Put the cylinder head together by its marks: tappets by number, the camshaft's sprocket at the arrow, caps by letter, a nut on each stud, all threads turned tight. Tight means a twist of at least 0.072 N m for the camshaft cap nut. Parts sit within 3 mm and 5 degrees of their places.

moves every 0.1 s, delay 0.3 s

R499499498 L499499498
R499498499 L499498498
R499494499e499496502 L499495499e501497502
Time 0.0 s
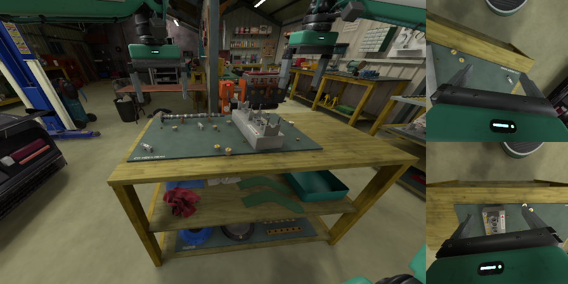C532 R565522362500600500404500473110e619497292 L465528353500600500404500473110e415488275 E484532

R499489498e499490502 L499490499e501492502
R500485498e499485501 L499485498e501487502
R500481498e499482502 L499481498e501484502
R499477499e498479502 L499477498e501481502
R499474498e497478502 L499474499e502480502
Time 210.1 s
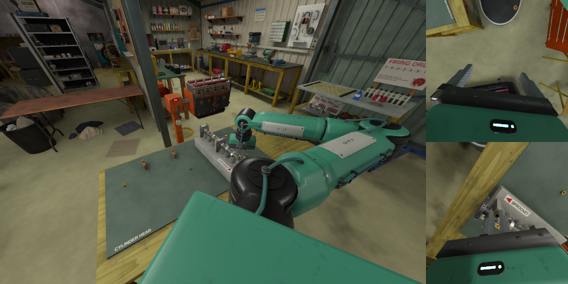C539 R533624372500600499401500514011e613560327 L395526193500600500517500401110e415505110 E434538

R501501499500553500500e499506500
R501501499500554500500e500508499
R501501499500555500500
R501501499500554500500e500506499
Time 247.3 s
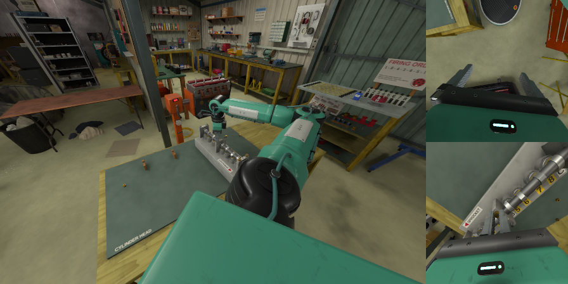C539 R507625410500600500507500600011e587567362 L395527193500600500517500401110e416505109 E434538

R501501499500555500500
R501501499500556500500e500501500
R501501499500555500500
R501501499500555500500e498503501
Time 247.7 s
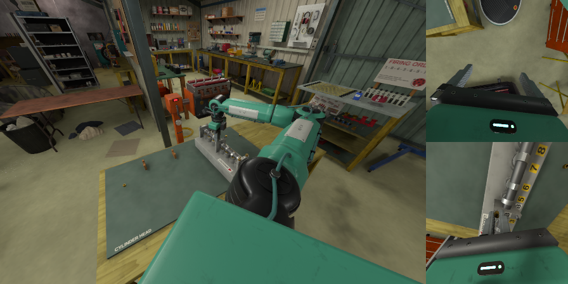C539 R507625410500600500552500586011e587567362 L395526193500600500517500401110e416505109 E434538

R501501499500556500500
R501501499500556500500e500502500
R501501499500556500500
R501501499500556500500e500502500
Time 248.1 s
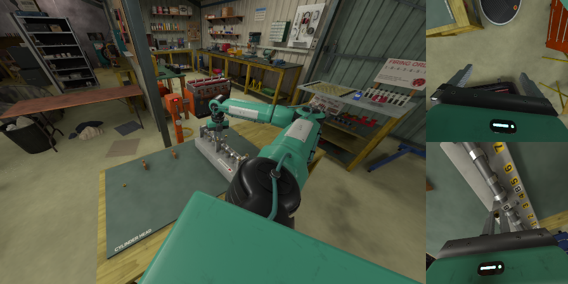C539 R507625410500600500599500514011e587568362 L395527193500600500517500401110e416505109 E434538

R501501499500556500500
R501501499500555500500e498503501
R501501499500550500500
R501501499500542501500
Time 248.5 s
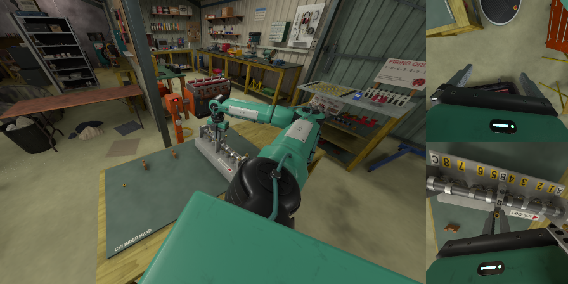C539 R507625410500600500585500447011e587568362 L395526193500600500517500401110e416505109 E434538

R501501499500530500500
R501501499500519500511
R501501499500506500500
R501500499500495500500e500502500
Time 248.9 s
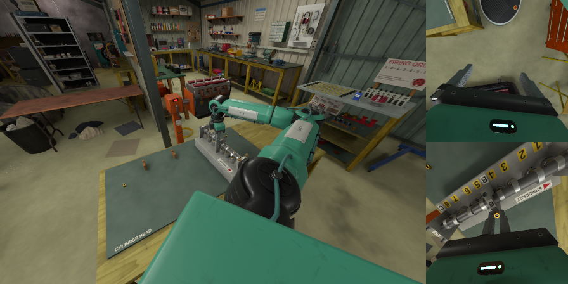C539 R507625410500600500521500402011e586569362 L395527193500600500517500401110e416505109 E434538

R500498498500474500500e500502500
R500498498500454500500
R501498498500444500500e500500500
R501499499500442500500
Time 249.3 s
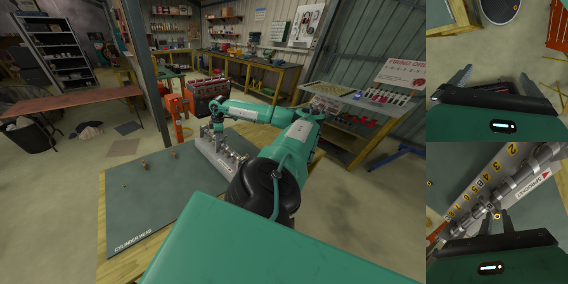C539 R507626410500600500509500400022e587568362 L395527193500600500517500401110e416505109 E434538

R500499499500443500500e499499501
R500499499500442500500
R501499499500443500500e500500500
R501499499500442500500
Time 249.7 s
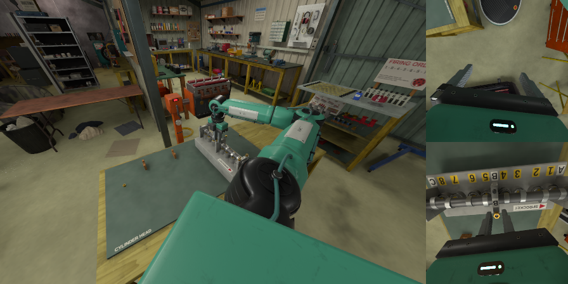C539 R507625410500600500573500431022e587568362 L395526193500600500517500401110e416505109 E434538

R501499499500442501500e500500500
R500499498500442501500
R500498499501442501500e500499500
R500498499501442500500e500501500
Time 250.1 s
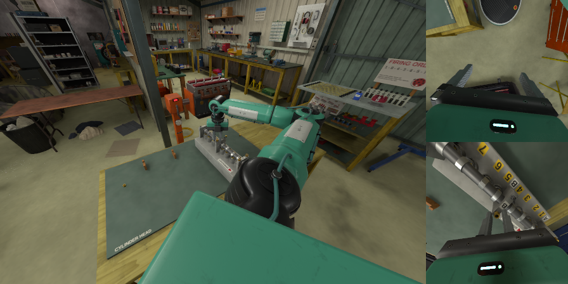C539 R507626410500600499600500507022e586568362 L395527193500600500517500401110e416505109 E434538

R501499499500442500500
R501499498500442500500
R501499499500442500500e500500500
R500499498500442500500
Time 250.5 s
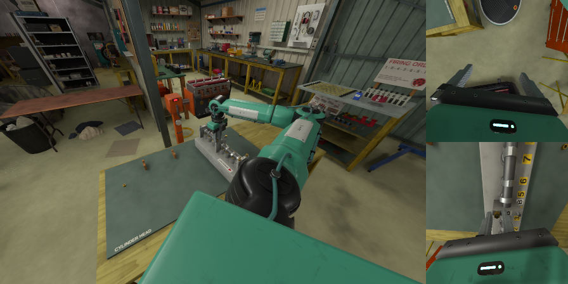C539 R507625410500600500570500572022e587568362 L395526193500600500517500401110e416505109 E434538

R500499499500443500500
R501499499500443500500e499499501
R501499499500443500500
R501498498500443500500e500501500
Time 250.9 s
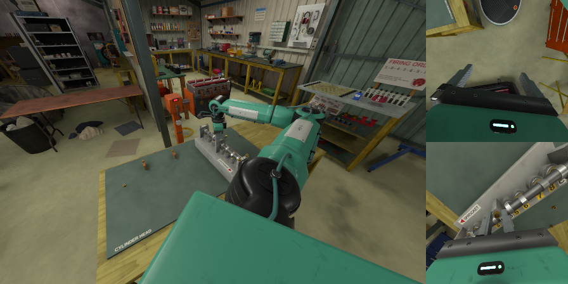C539 R507626410500600499483501599022e586567362 L395527193500600500517500401110e416505109 E434538

R500498498500442500500
R500499499500441501500e500500500
R500499499500442500500
R501499499500445500500e500501500
